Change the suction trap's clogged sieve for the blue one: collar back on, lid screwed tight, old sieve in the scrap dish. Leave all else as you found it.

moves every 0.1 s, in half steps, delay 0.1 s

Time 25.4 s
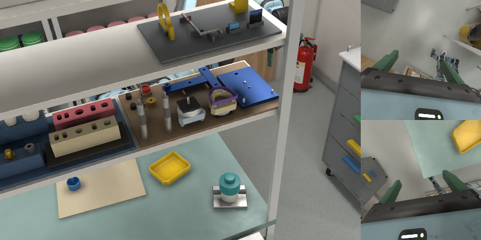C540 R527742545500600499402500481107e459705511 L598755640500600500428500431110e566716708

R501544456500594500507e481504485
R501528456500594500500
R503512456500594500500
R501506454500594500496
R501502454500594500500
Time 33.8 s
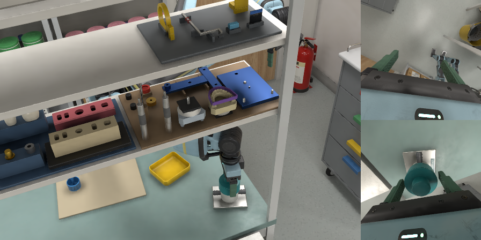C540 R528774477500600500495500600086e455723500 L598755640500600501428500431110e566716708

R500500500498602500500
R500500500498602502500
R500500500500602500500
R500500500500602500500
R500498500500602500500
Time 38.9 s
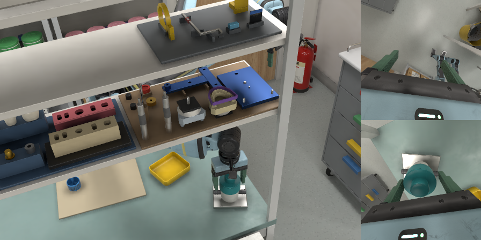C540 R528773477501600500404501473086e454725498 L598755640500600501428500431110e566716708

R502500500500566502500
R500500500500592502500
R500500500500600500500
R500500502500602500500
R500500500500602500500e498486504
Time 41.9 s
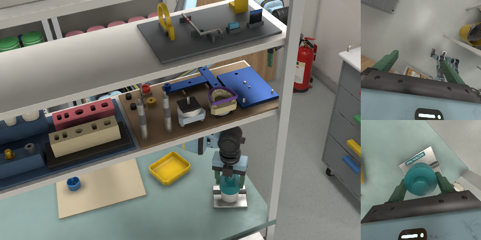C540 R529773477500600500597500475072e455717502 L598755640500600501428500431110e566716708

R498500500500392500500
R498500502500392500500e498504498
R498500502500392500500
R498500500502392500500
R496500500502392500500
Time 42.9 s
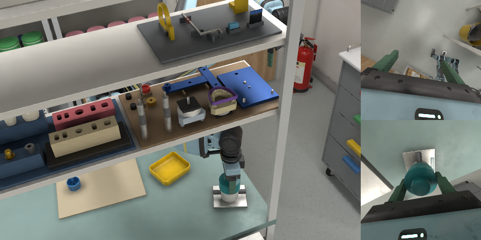C540 R529773478500600499481501598072e455723500 L598755640500600501428500431110e566716708

R496500498502392500500
R496500496502392500500
R496500496502394500500
R498500496502394500500
R498500496502392500500
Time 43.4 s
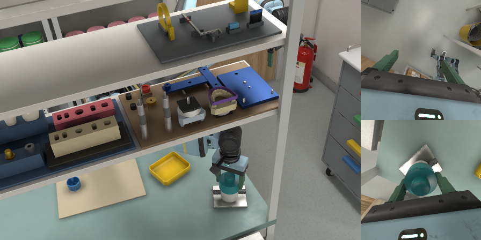C540 R529773478500600499407501536072e454724499 L598755640500600501428500431110e566716708

R498500496502392500500e502502500
R498500496502394500500
R498500496502404500500
R500500496500424502500
R500500496500450502500
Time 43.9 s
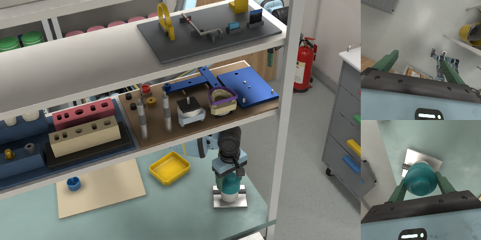C540 R528773478501600500419501441072e454726498 L598755640500600500428500431110e566716708

R500496496500478500500
hold
R500496496
hold
hold
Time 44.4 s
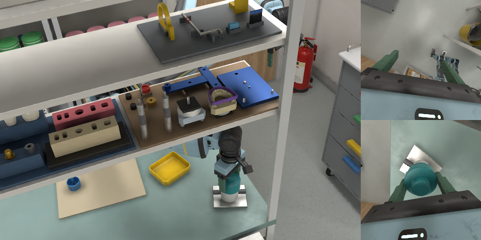C540 R528772478500600501434500424071e455726499 L598755640500600501428500431110e566716708

R500472498
R494450498
R464452492498502500500
R433472486
R411494480500504500500
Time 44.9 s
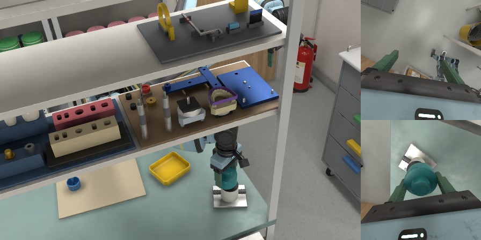C540 R523764476500600499434499425071e452723498 L598755640500600500428500431110e566716708

R405514480502504500500e402504466
R407530480502504500500e404510472
R413540482502504500500e409516478
R427554485500504500500
R445564489
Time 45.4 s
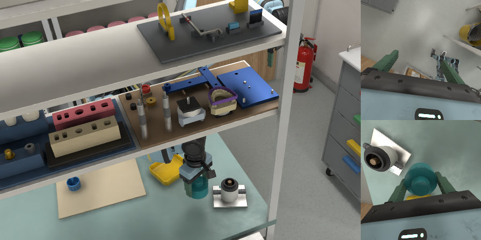C540 R499770471501600500431500428071e426724490 L598755640500600500428500431110e566716708

R468562492
R490554497
R500534500
hold
hold
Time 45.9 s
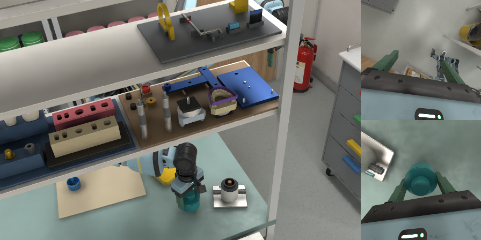C540 R493784470500600500431500428071e417731488 L598755640500600501428500431110e566716708

hold
R500514502
R500528502
R498526502
R498512500
R500504500
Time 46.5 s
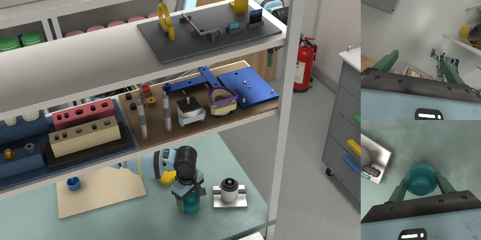C540 R493788470500600500431500428071e417733488 L598755640500600501428500431110e566716708

R500502500500500500523
hold
hold
hold
hold
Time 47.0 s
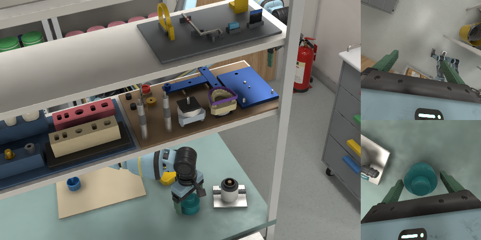C540 R493789470500600500431500428094e417733488 L598755640500600501428500431110e566716708

hold
R500472500
R502446500
R504432502500502500500
R510432503500504502486e518468507
R538438506500512500500e541462511
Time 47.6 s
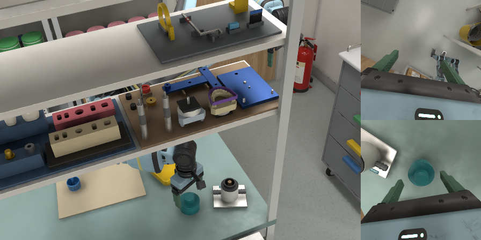C540 R493777470501600500430500429094e417730488 L598755640500600501428500431110e566716708

R569448514500522500477
R589456518500528500500
R597466520500530500495
R599472520500530500500
R593478520500530500500
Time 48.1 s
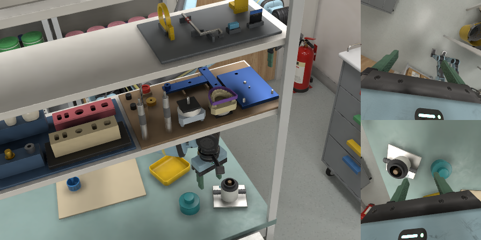C540 R514764475500600500415500447064e437722493 L598755640500600501428500431110e566716708

R573494515500524500500
R548510509500514500500
R522510503498506500500
R506504500498502500503
hold
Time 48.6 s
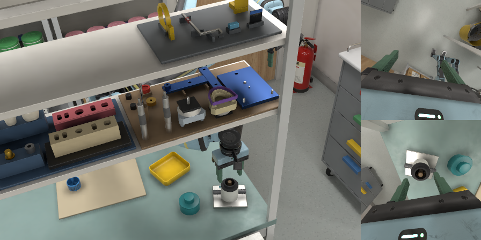C540 R529764477500600500408500461064e456722501 L598755640500600501428500431110e566716708

R500500500500500500496
hold
hold
hold
R500518500
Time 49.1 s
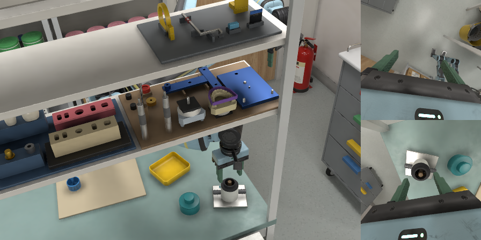C540 R529764478500600500408500461063e456722501 L598755640500600501428500431110e566716708

R500536500
R500542500
R500534500
R500520502
hold
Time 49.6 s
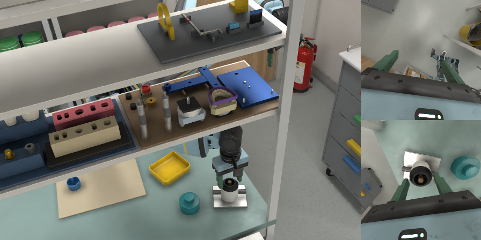C540 R529772478500600500408500461063e455725499 L598755640500600501428500431110e566716708

R500500500
R500500500500500500460
R500500500500500500460
R500500500500500500460
R500500500500500500460
R500500500500500500490
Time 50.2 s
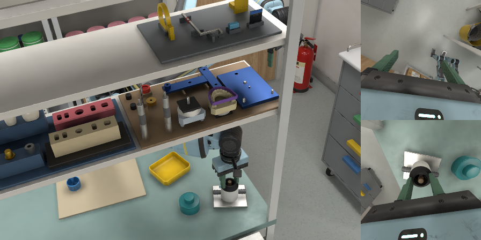C540 R529772478500600500408500461040e455726499 L598755640500600501428500431110e566716708

R500500500500500500490
R500500500500500500490
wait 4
R500472500
R496448504
R481444519
R462458538e447468487
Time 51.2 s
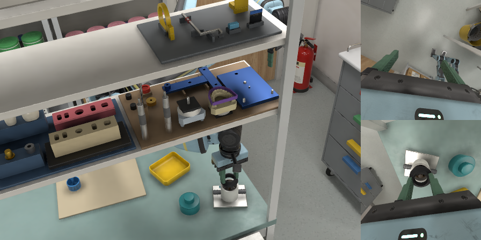C540 R528765479500600500408500461040e455723500 L598755640500600501428500431110e566716708

R445484551e429478476
R432510562e418492471
R430530566502500500500e420502473
R434540564
R449558547
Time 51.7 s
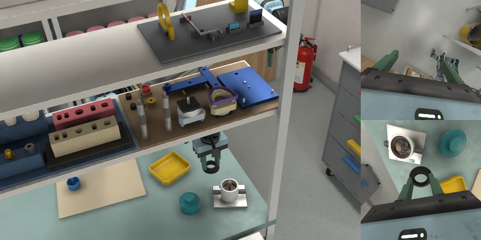C540 R511766494500600499408500461039e436719494 L598755640500600500428500431110e566716708

R470570528
R487574513
R498562504
R500536500
R500512500
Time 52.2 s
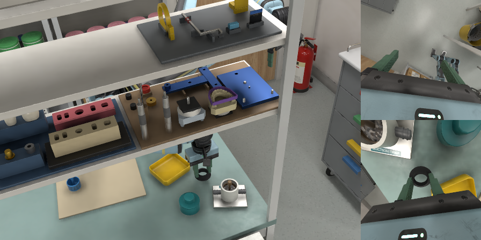C540 R506783500500600500408500461039e429726490 L598755640500600501428500431110e566716708

R498502500
hold
R500502500
R502514500
R502528500
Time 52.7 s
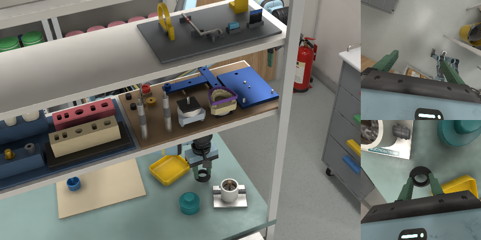C540 R506784500500600500408500461039e429727490 L598755640500600501428500431110e566716708

R500526500
R500514500
hold
R500502500500500500523
hold
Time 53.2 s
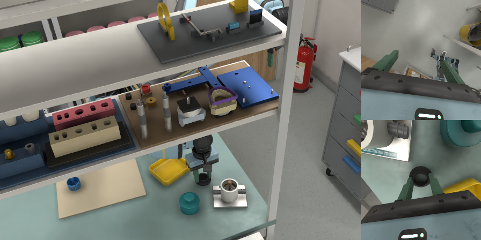C540 R506788500500600500408500461039e429729489 L598755640500600501428500431110e566716708

hold
hold
hold
hold
R500474500e498480504
R500446500
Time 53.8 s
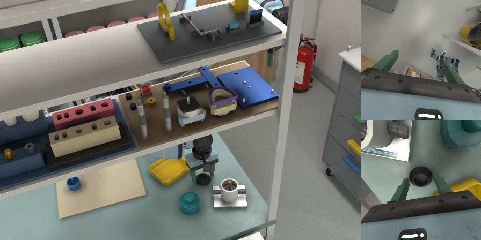C540 R506788499500600500408500461062e429730489 L598755640500600501428500431110e566716708

R502428500
R506426494500500500489
R523434477
R541446460500500500481
R555460447
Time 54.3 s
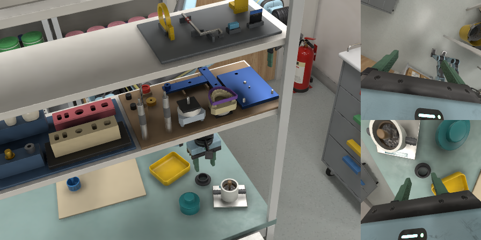C540 R509770496500600500408500461044e431722491 L598755640500600501428500431110e566716708

R564470440500500500495
R566478438e578494529
R562484442e578494535
R547498455
R530512472
